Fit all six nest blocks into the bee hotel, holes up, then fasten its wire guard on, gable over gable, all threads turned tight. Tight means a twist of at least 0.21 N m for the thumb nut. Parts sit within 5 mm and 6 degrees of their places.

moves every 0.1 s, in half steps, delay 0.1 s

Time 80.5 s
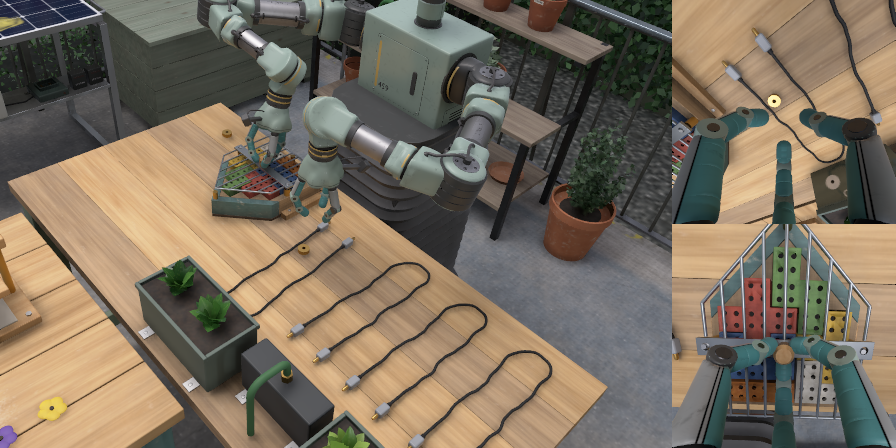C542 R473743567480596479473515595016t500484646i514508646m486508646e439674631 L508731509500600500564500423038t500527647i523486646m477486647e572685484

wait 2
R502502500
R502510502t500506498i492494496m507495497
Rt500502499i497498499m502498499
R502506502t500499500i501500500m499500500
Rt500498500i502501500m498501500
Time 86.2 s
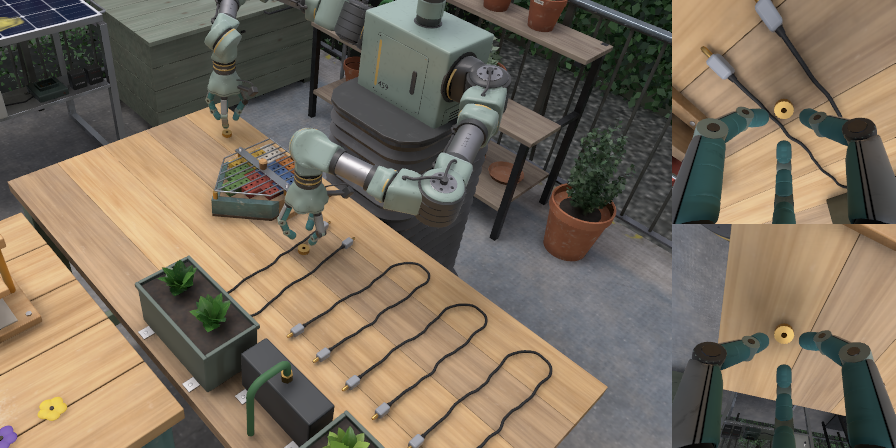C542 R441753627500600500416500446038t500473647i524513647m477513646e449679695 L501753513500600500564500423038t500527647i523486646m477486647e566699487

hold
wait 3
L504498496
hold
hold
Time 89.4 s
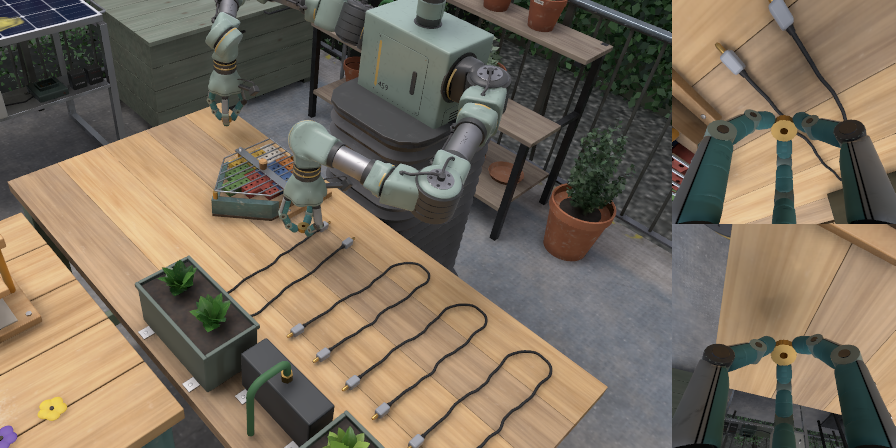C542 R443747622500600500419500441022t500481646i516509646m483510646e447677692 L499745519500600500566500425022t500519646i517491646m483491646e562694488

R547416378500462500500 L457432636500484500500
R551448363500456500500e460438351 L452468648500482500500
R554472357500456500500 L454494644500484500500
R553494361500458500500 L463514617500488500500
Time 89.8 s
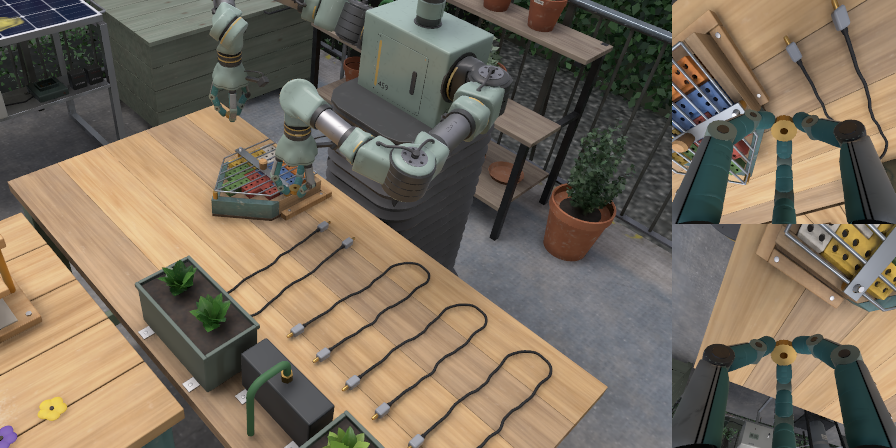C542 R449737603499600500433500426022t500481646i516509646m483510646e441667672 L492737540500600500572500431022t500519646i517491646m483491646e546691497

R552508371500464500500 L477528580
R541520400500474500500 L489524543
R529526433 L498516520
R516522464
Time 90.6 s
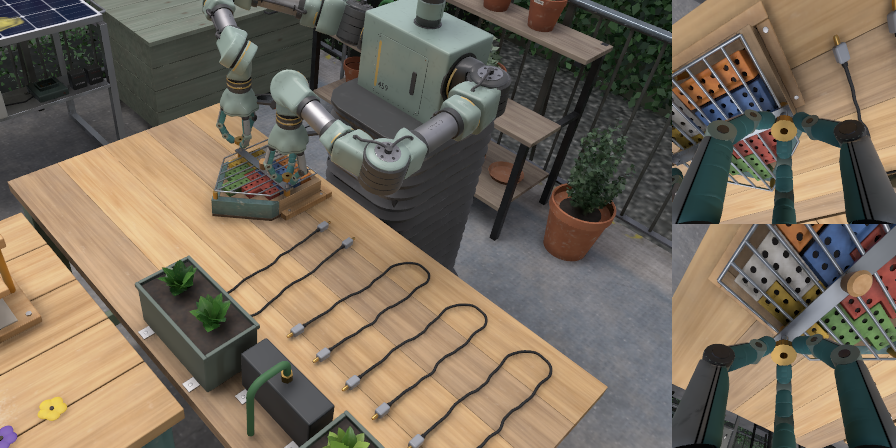C542 R456741584500600500447500415022t500481646i516509646m483510646e438667650 L489741550500600500574499433022t500519646i517491646m483491646e540695504

hold
R504504498 L504504498
R506510499 L504510500
R506514499 L504514500
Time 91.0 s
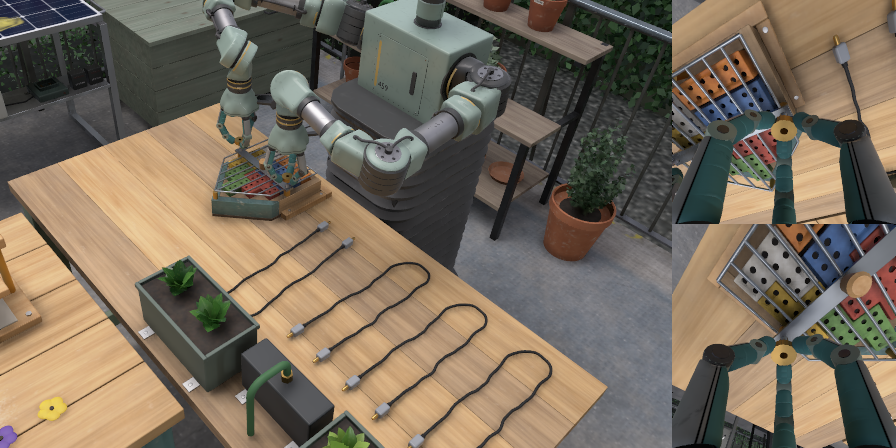C542 R456742584500600500447500415022t500481646i516509646m483510646e438667650 L489742550500600500574500433022t500519646i517491646m483491646e540695504

R504514500 L504514500
R504512500 L504512500
R504510500500502500500 L502510500
R504506500500510500500 L502506500500508500500
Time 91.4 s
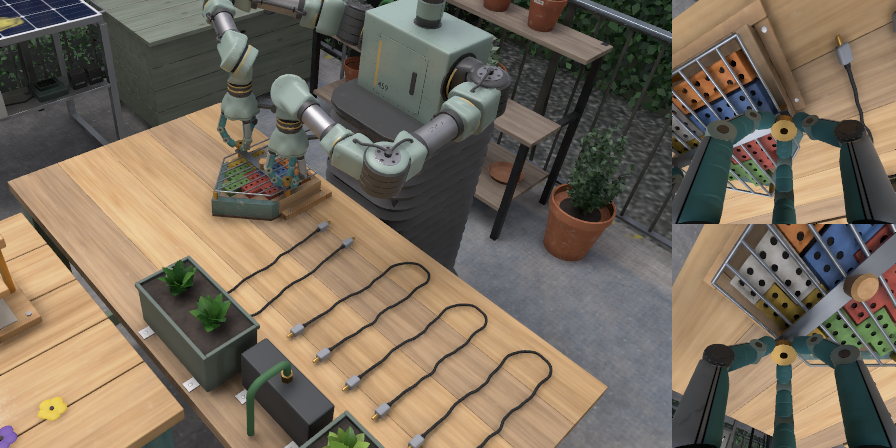C542 R457744584500600500447500415022t500481646i516509646m483510646e438668650 L489744550500600500574500433022t500519646i517491646m483491646e540697504

R502502500500526500500 L502502500500524500500
R502498498500566500500 L504498500500564500500
R502498498500608500500 L504498500500604500500
R502498498500640500500 L502498500500636500500m512505494
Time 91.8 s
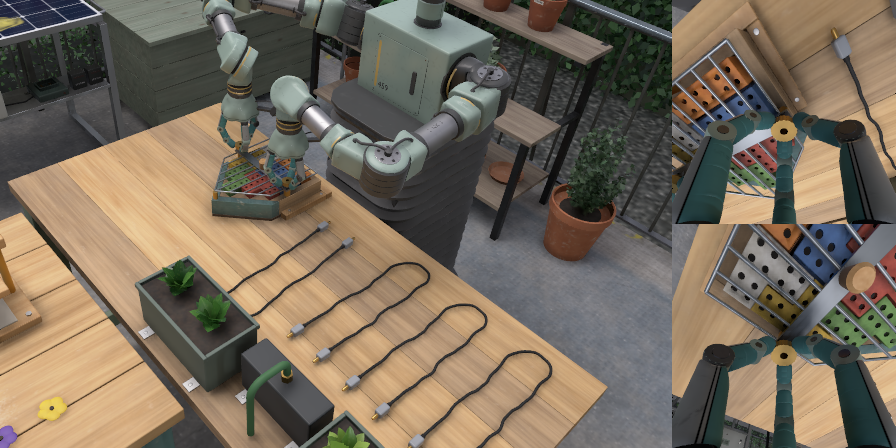C542 R457744584500600500427500431022t500481646i516509646m483510646e438670650 L489744550500600500556499417022t500519646i517490646m483491647e540695503

R502498498500658500500 L502498500500652500500
R502498498500664500500i490495496m510493495 L502498500500658500500
R502498498500668500500 L504498498500662500500e500460496
R502498498500668500500 L504498498500662500500
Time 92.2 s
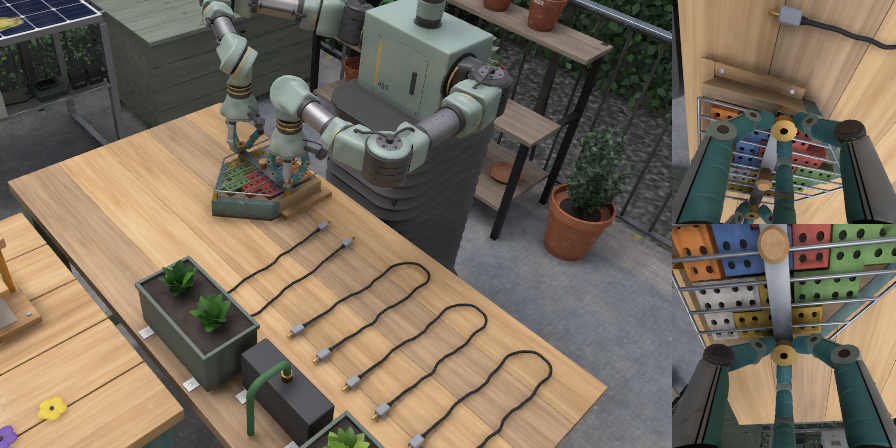C542 R457744584500600500400500506022t500481646i516509646m482510646e437674650 L489745550500600499480499402022t500519646i517490646m483491646e540688503

R500498498500668500500 L502498498500662500500
R500498498500668502500 L502498498500662500500
R500498500500668502500 L502498500500662500500
R500498500500668502500 L502498500500662500500
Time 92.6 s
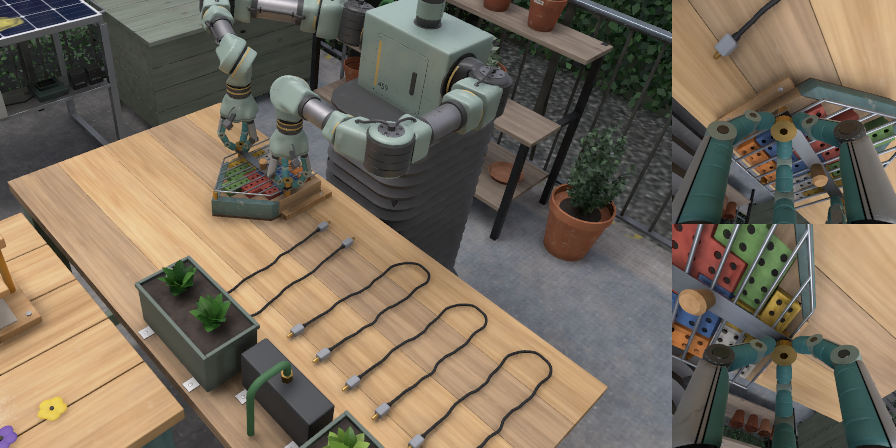C542 R456744584500600500440500580022t500482646i516509646m482510646e437679651 L489745550500600499414499449022t500519646i517490646m483491646e541682502

R502498500498668502500 L502498500500662500500
R502498500498668500500 L502498500500662500500
R502498500500668500500 L502498498500662500500
R502498502500668500500 L502498498500662500500
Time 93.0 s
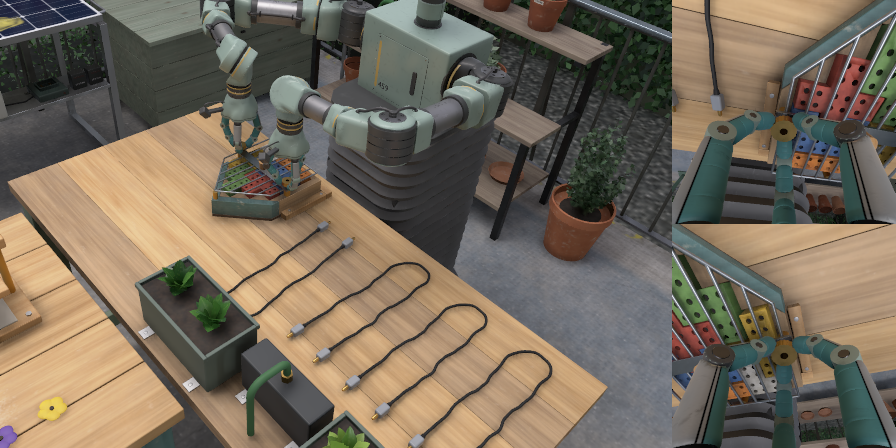C542 R456744584500600500523500597022t500482646i516509647m482510646e436684651 L489745550500600500405500530022t500519646i517490646m483491646e541675503

R502498502500668500500 L502498500500662500500
R502498502500668500500 L502498500500662500500e497478506
R502498502500670500500 L502498500500662500500m513504495
R504498502500670500500 L502498500500662500500
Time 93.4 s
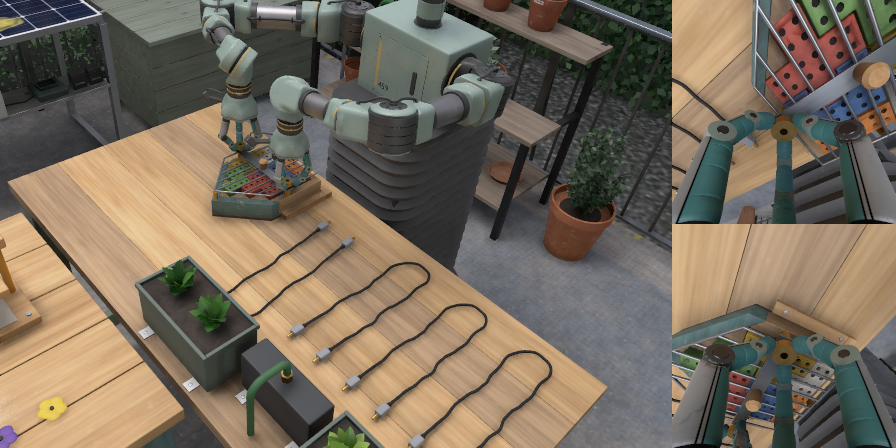C542 R456744584500600500589500546022t500482646i516509647m482510646e436689652 L489745550500600500459500591022t500519646i516490646m483491646e540671504

R504498500500668500500 L502498498500662500500
R504498500500668500500 L502498498500662500500
R504498500500668500500 L502498500500662500500
R504498500500668500500 L502498500500662500500
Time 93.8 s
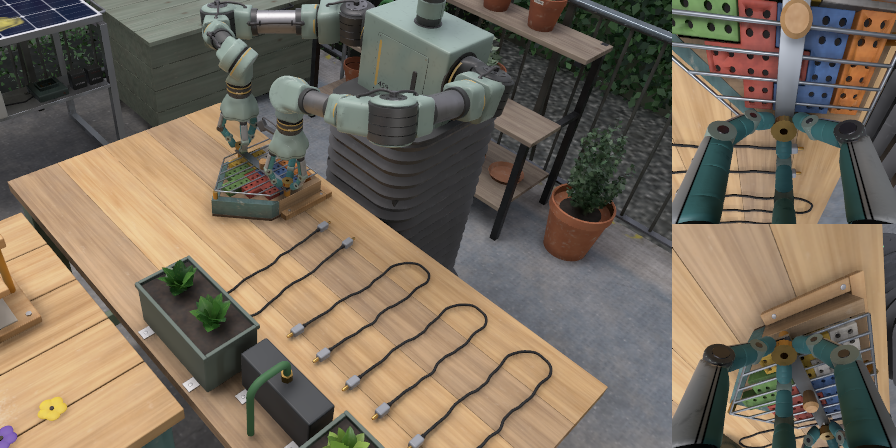C542 R456745584500600500592500461022t500482646i516509647m482510646e437695651 L489745550500600500540500592022t500519646i517490646m483490647e540667505

R504498500500664500500 L502498500500658500500
R504498500500644500500 L502498500500640500500
R504498500500616500500i489496495m510492495 L502498500500614500500
R504498500500576500500 L502498500500574500500
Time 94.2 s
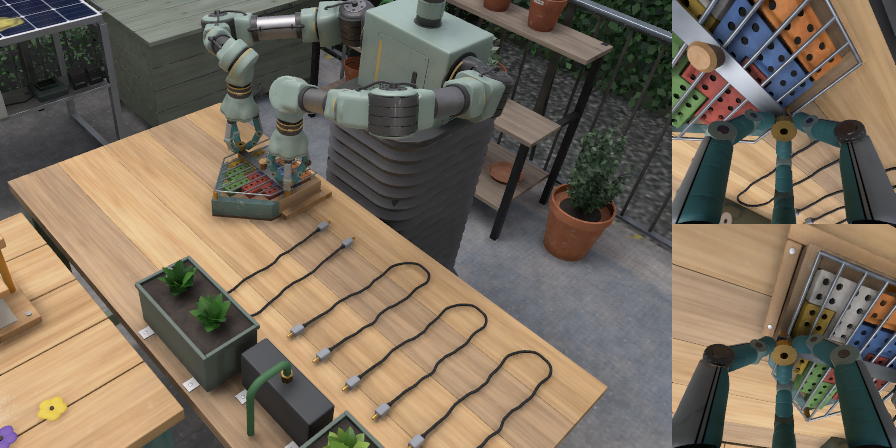C542 R457745584500600500538500408022t500482646i516509647m482510646e438701650 L489745550500600500592500540022t500519646i517490646m483490647e540664507

L502498500500542500500
hold
hold
hold
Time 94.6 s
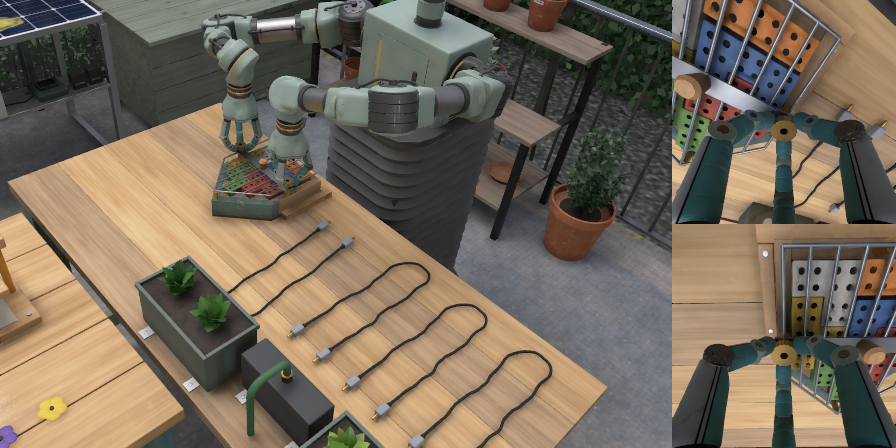C542 R457745584500600500521500402022t500482646i516510646m482510646e438702650 L489745550500600500597500522022t500519646i517490646m483490647e540663507

hold
R502498500500496500500t500506498i493496497m508495496 L502498500500496500500t500494498i492505496m509504496
R502498500500492500500t500502499i497499499m503498499 L502498500500490500500t500498499i497502499m503501499
R502498500500476500500t500499500i501500500m499500500 L502498500500474500500t500501500i501500500m499500500
R502498498500454500500t500498500i502501500m498501500 L502498500500454500500t500502500i502499500m498499500
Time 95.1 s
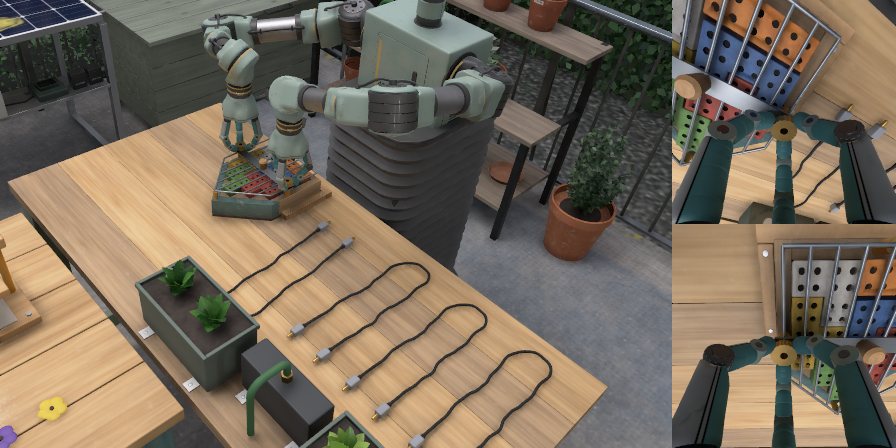C542 R457745584500600500523500403024t500481646i516510647m481510646e438702650 L489745550500600500597500525023t500520646i517490647m483490647e540663507

R502498498500414500500t500497500i503501500m497502500 L502498500500418500500t500503500i503498500m497498500
R502496498500378502500t500497500i503501500 L504498500500384502500t500503500
R502496498500352502500i502501500m499501500 L504496500500358502500i502498500e503528488
R504496500500340502500t500498500i502501500 L504496500500346502500m499499500
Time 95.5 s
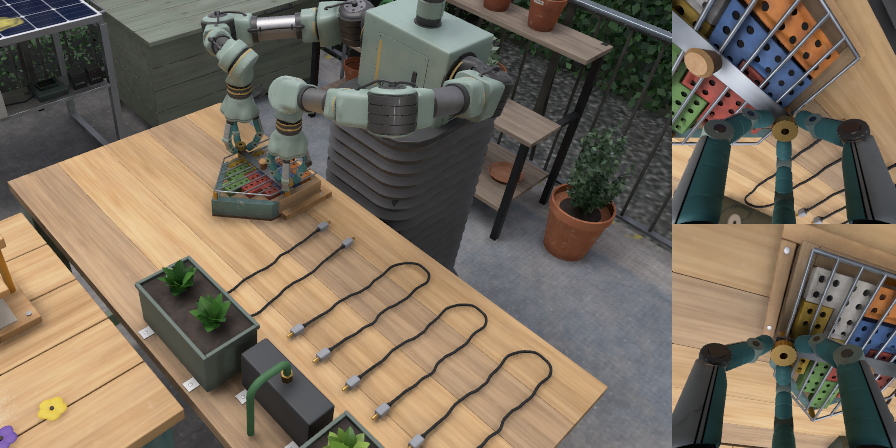C542 R456745584500600500562500422030t500477646i519512647m479512646e437698650 L488745550500600500579500562030t500523646i520489647m480488647e540665506

R504496500502336500500i502501500 L504496500500340500500m499499500
R502496500502334500500 L502496500500340500500
R502496498500332500500t500499500 L502496500500338500500t500501500
R502496498500332500500 L502498498500338502500
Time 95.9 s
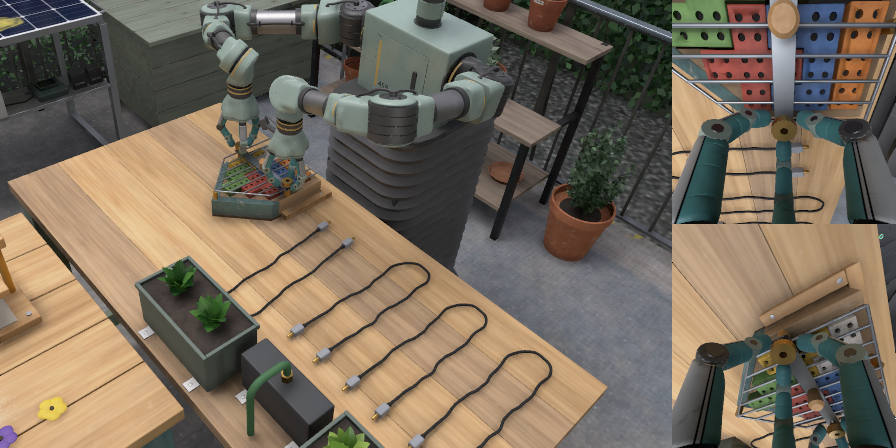C542 R457745584500600500600500495033t500476646i521513647m479512646e436691651 L489745550500600500509500600032t500524646i521488647m479488647e540669505

R502496498500332500500 L502498500500338502500
R502496500500332500500 L504498500500338502500
R502496500500332500500 L504498500500340500500
R502496500500332500500 L504498500500338500500
